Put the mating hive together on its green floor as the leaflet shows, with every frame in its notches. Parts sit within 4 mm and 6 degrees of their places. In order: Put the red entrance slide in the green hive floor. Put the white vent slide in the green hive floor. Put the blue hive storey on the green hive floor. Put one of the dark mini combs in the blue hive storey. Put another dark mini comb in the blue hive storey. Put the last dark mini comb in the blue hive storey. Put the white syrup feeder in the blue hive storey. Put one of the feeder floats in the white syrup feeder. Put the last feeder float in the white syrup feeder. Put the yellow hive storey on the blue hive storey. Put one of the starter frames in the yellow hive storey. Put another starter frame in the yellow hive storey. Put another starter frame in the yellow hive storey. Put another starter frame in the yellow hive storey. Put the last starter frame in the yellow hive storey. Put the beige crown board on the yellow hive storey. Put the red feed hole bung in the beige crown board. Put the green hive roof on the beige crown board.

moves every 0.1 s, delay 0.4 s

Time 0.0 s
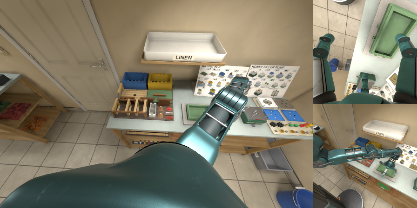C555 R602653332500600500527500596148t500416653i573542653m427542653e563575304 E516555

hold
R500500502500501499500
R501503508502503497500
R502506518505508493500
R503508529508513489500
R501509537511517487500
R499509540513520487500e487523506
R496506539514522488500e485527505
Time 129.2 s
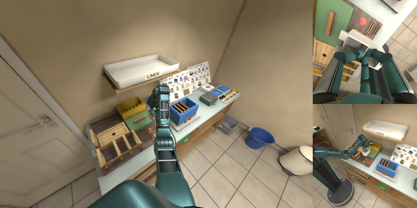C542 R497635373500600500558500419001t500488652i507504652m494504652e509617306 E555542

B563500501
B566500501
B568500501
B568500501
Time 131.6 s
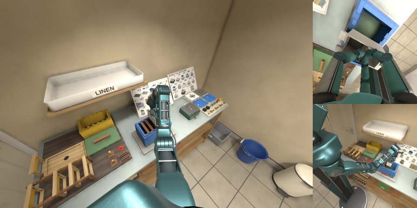C542 R496636373499600500558500419001t500488652i507504652m494504652e509617305 E555542

R513508507501500501500
R506511503
hold
R500502500
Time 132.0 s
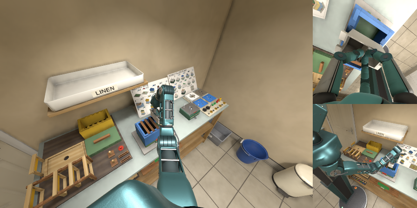C542 R503637376498600500558501419001t500488652i507504652m494504652e512616306 E555542

hold
R500500500
R500500500
R500502500
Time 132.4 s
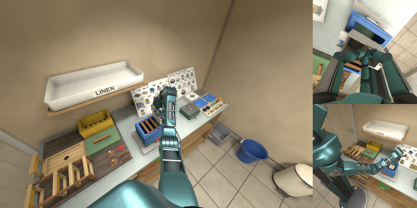C542 R505640378498600501558502419001t500488652i507504652m494504652e514616306 E555542

R500505501
R500510501
R500515500
R500521499
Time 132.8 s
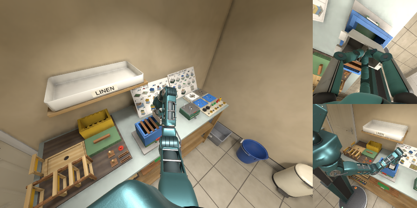C542 R505641378498600501558502419001t500488652i507504652m494504652e514616306 E555542

R500524499
R500521500
R500516500
R500508500
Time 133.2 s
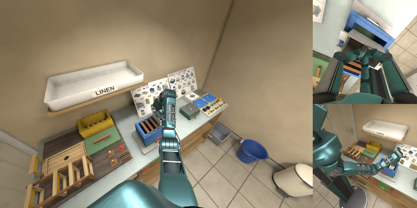C542 R505646378498600501558502419001t500488652i507504652m494504652e514618305 E555542

hold
hold
hold
hold
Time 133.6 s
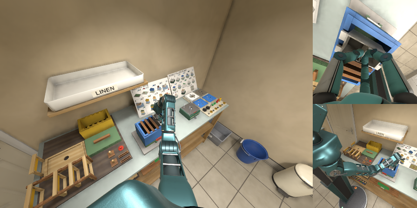C542 R505654378498600501558502419001t500488652i507504652m494504652e514621302 E555542

R500500500499499500500
R500501499
R500503499
R500505500
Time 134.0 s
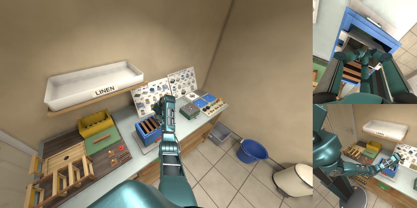C542 R505654378498600501558502419001t500488652i507504652m494504652e514622302 E555542

R500506500
R500506500
R500504500
hold
